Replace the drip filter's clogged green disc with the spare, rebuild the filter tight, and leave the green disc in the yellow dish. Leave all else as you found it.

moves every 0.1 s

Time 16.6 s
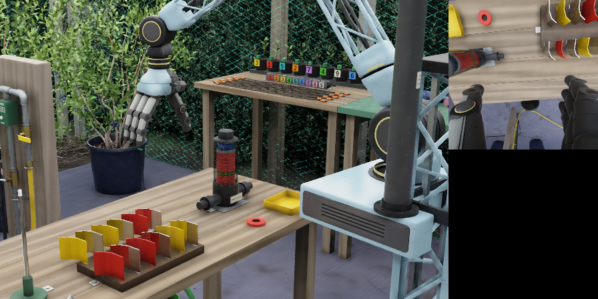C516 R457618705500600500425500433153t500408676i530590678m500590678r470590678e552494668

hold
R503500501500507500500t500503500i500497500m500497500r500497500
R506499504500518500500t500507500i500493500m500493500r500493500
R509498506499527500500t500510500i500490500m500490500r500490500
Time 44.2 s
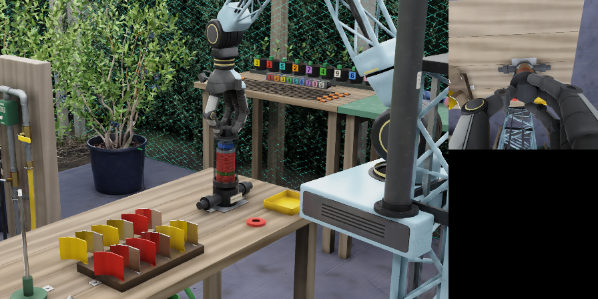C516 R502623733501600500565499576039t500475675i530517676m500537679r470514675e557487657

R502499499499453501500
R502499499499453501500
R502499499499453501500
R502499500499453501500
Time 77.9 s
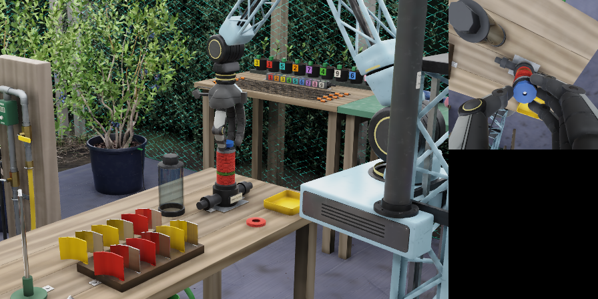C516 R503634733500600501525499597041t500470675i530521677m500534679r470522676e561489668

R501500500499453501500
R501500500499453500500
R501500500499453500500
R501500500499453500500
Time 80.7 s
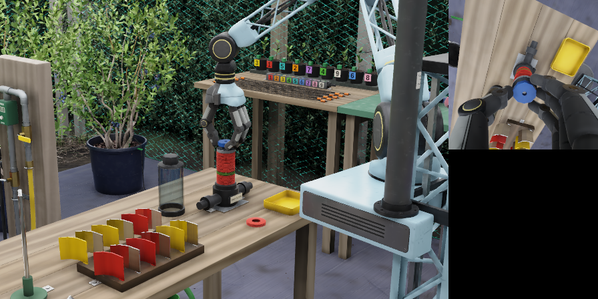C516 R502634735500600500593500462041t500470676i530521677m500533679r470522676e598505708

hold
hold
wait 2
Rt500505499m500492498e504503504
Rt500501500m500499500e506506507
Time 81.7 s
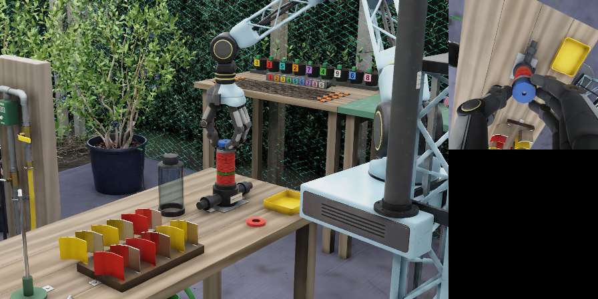C516 R503634734500600500592500461045t500467676i530522677m500535679r470523677e600507711

R501500500500520500500t500495499i500506500m500505499r500506500
R501500500500538500500t500491499i500513501m500507499r500512501
R500499500500547500500t500490499i500514501m500505499r500513501
R500499500500549500500t500495500m500502500r500510501
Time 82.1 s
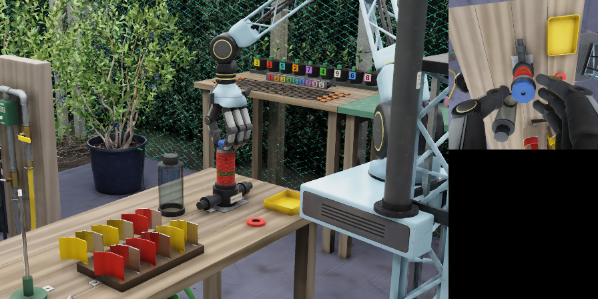C516 R503634734500600500559500419059t500459675i530534677m500541678r470534677e596503705

R501499501500549500500m500499500
R501500500500550500500t500501501m500498500
R500500500500551499500
R500500500500550499500i500501501
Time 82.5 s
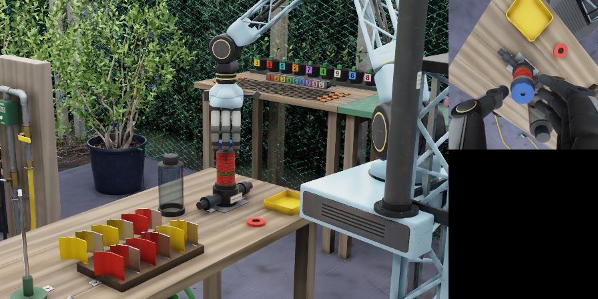C516 R503634734500600500490500400057t500459676i530537678m500539678r470537678e589497697

R500499500501549499500e486491484
R501499500501549500500
R501499500500549500500
R501500500500549500500
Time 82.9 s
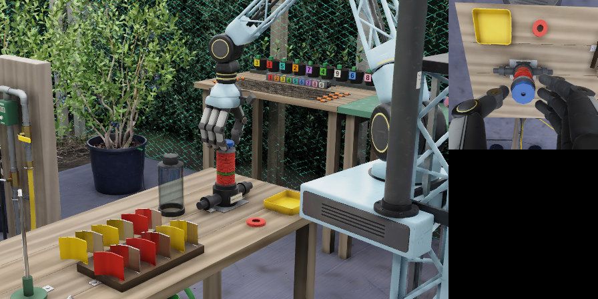C516 R503634734500600500427500431057t500459676i530538678m500539678r470537678e584494690

R500499500500549500500
R500500499500549500500
R500500499500548499500
R500500500500548499500
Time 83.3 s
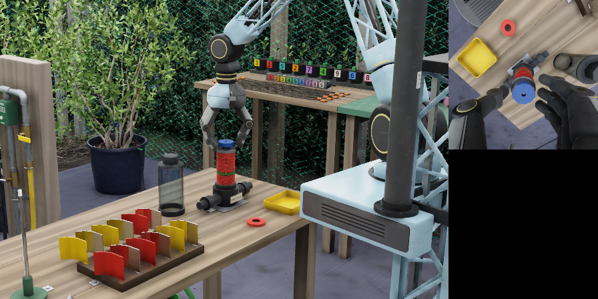C516 R503634734500600500400500495057t500459676i530538678m500539678r470537678e578491684

R500499500500549500500
R501499500501549500500
R501499499501549500500
R499500499500549500500
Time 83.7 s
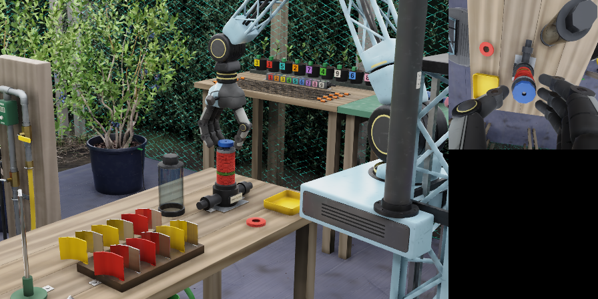C516 R503633734500600500422500562057t500459676i530538678m500539678r470537678e572490678

R499500500500549500500
R500500500500548499500
R500499499500548500500
R500500499500549500500e491499491
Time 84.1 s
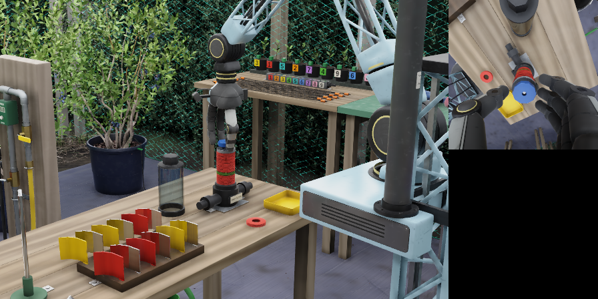C516 R503633734500600500481500598057t500459676i530538678m500539678r470537678e567489673

R500500500500549500500
R499500501500549500500
R499499500500549500500
R500499500500549499500
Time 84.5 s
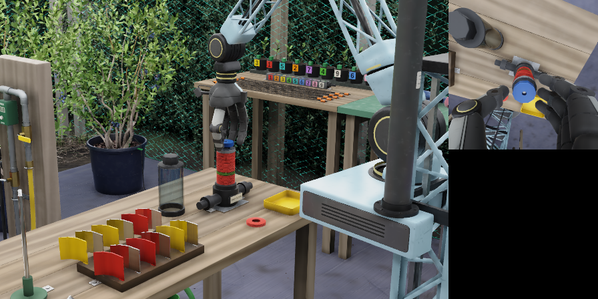C516 R503633734500600500550501586057t500459676i530538678m500539678r470537678e563489669

R500500500500548499500
R499500500500548500500
R500500500501549500500t500502500i500498500m500498500r500499501
R500500500501549499500t500505500i500494500m500495500r500496501
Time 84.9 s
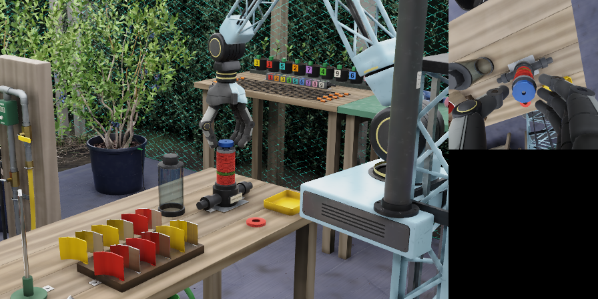C516 R503633734500600500594500533056t500460676i530538678m500538678r470537678e558489664

R500500500500549499500t500509500i500491500m500492500r500492500
R500500501500538500500t500511500i500489500m500489500r500490500
R501500501500519500500t500506500i500494500m500494500r500494500
R500500500t500501500i500494500m500500499r500495500
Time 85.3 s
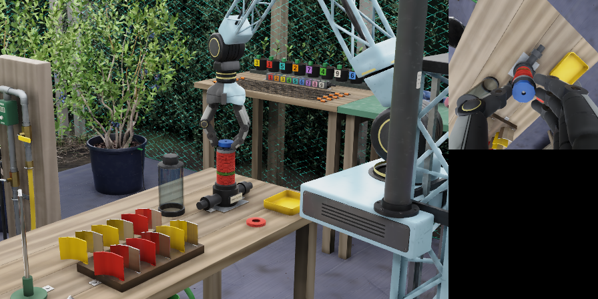C516 R503633734500600500599500490043t500467677i530528678m500533679r470529678e554490661

Rt500504499i500499500m500497499r500499500
R499500500t500509498i500497499m500494499r500497499
Rt500513496i500496498m500491498r500496498
R499500499500489500500t500513496i500495498m500490498
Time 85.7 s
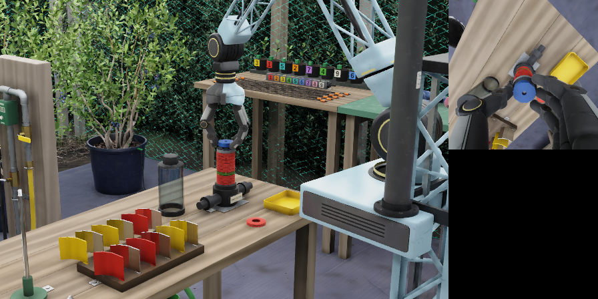C516 R503633734500600500600500491042t500469676i530524677m500534679r470525677e553490661

R500500499500471500500t500513496i500495499m500488498r500495499
R501500499500456500500
R501500499500451501500m500487497r500498500e516497513
R501500499500451501500m500486497r500499500
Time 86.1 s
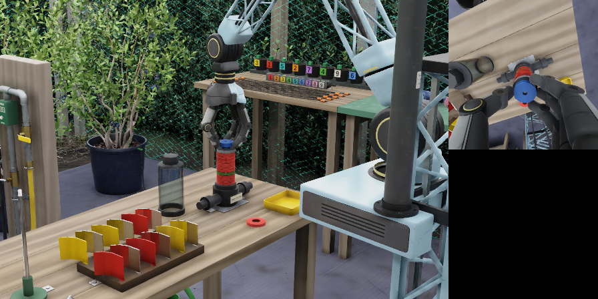C516 R503633734500600500586500551041t500471675i530520677m500534679r470521676e557490664

R501500499500452501500r500499500
R501500500499452500500
R501500500499452500500
R501500500499453501500
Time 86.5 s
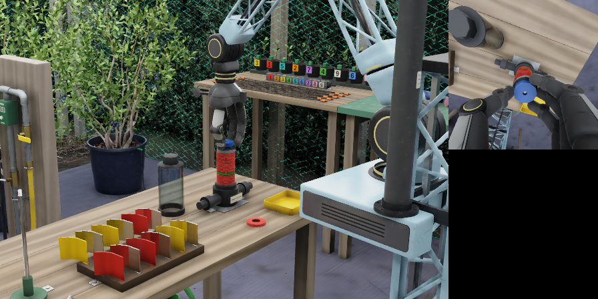C516 R503633733501600500534500594040t500471675i530520677m500534679r470521676e562489669

R501500500500453501500
R501500500500453501500
R500500500499453500500
R500500501499453500500
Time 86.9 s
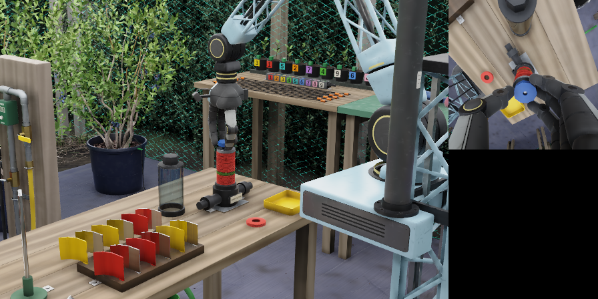C516 R504633733500600500467500594040t500471675i530520677m500534679r470521676e567489673

R500500501499452500500
R501500501500452501500e515502514
R500500501500452500500
R500500501499452500500
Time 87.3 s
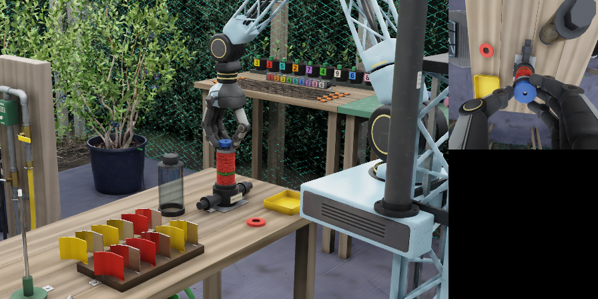C516 R504633734500600501414500551040t500471675i530520677m500534679r470521676e573490678

R499500501499451500500
R499500501499451500500
R499500501500451500500
R499500501500451500500
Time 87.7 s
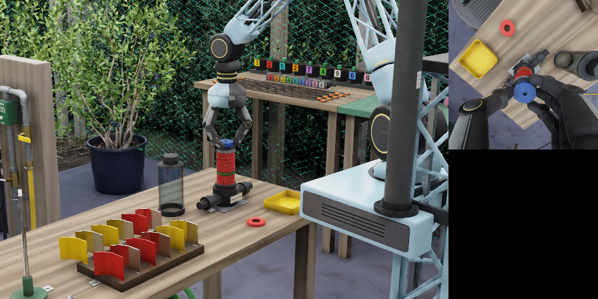C516 R504633734500600500402500482040t500471675i530520677m500534679r470521676e577491683

R499500500500451500500
R499501500499451500500
R499501500499450500500e516508519
R498500500499450500500
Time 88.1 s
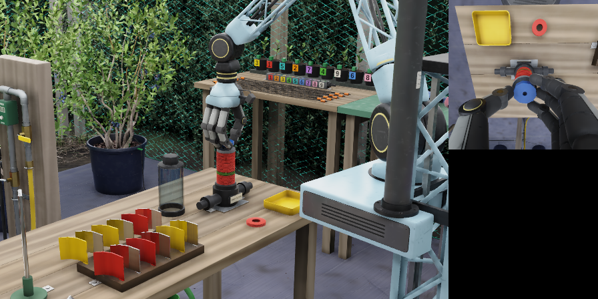C516 R504633735500600500438500422040t500471675i530520677m500534679r470521676e583493690

R498501499500451500500
R498501499500451500500
R498501498500451500500
R499501498499451500500
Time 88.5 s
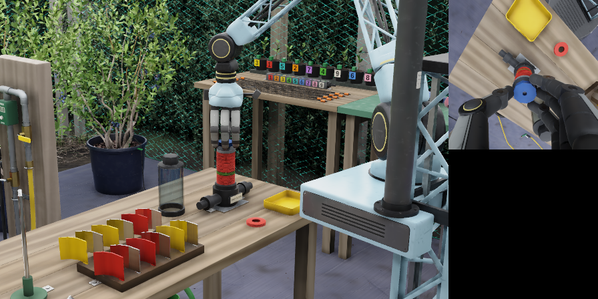C516 R503633735500600501504501400040t500471675i530520677m500534679r470521676e589497696

R499501498499451500500
R499501498499451500500
R499501498500450500500
R499499498500450500500e518516521
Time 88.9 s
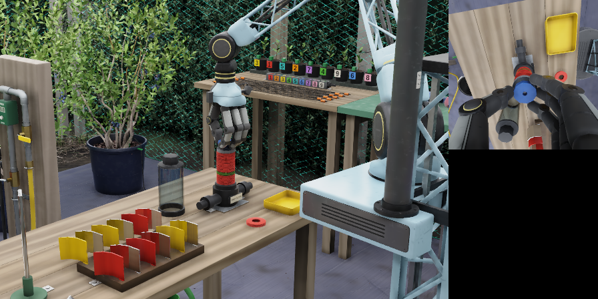C516 R503633735500600501569500428040t500471675i530520677m500534679r470521676e595502704

R500497498499451500500
R500496498499462500500
R500498498500481500500
R500499499500495500500
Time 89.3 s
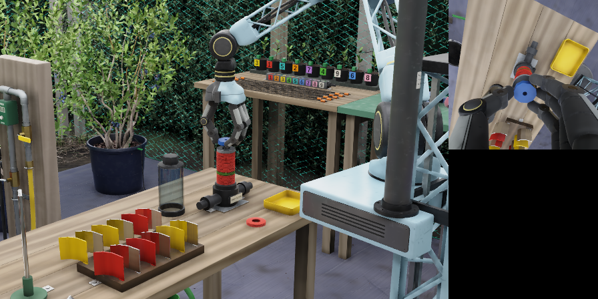C516 R502632734500600501593500464040t500471675i530520677m500534679r470521676e601507710

hold
hold
R500500499
hold
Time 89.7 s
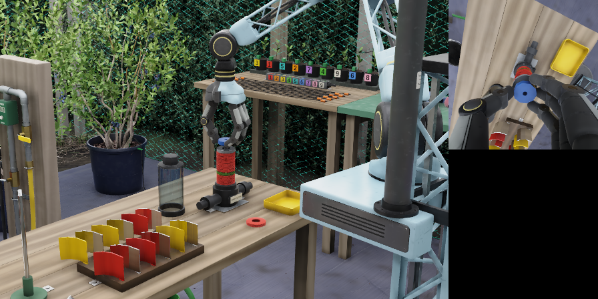C516 R502632735500600500593500464040t500471675i530520677m500534679r470521676e601507710

hold
R500492500e507503503
R498484502e511506507
R488481513t500511498i500499500m500485496e502510510
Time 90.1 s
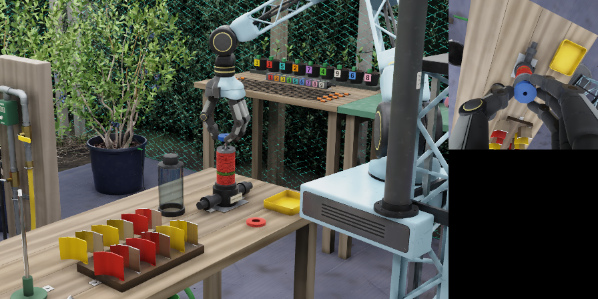C516 R502628735500600500593500463040t500471675i530520677m500534679r470521676e603508712

R476483524500501500500e488513513
R466491533
R463498538500501500500
R463506539500502500500
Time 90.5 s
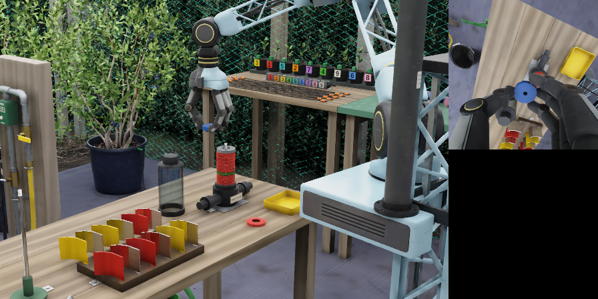C516 R488624749500600499593499462040t500472676i530519677m500535679r470521676e595516718

R465513537t500509497m500486497
R473527528501501501500t500508497i500501500m500487497
R482542519501501501500t500508498r500501500
R492552509501502501500m500485496
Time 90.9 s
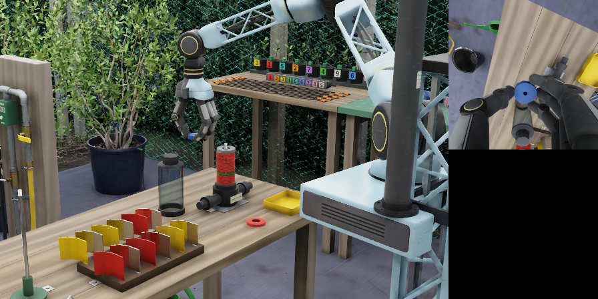C516 R479635760500600499592499460040t500471676i530520677m500535679r470521676e582529726

R497555502e491525513
R500555499501501501500t500510497i500499500m500484496r500499500e493525513
R501555499501501500500e492525512
R501554500501502500500t500511497m500484496r500498500e491525511
